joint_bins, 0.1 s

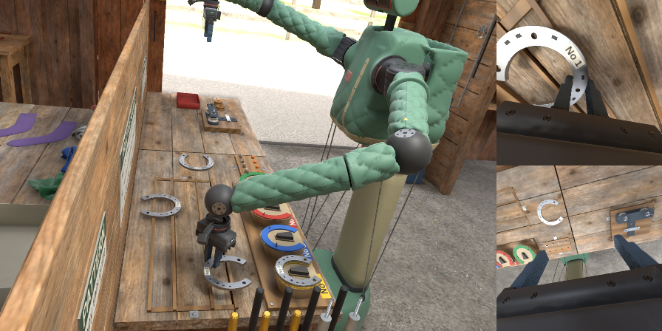R joints 111 51 -95 104 -75 98 -127, 757 -267 1369, 0 0 -100, 0 -100 0, 110. L joints 78 65 -102 78 -91 65 -124, 791 644 892, 0 0 -100, 67 -74 0, 22. Torso joints 827. Base. Camera 977 1530 1664, -24 -86 -44, -97 19 15

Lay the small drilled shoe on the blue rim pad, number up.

128 128 128 128 128 128 128 255 130 135 129 143 124 131 137 0 128 128 128 128
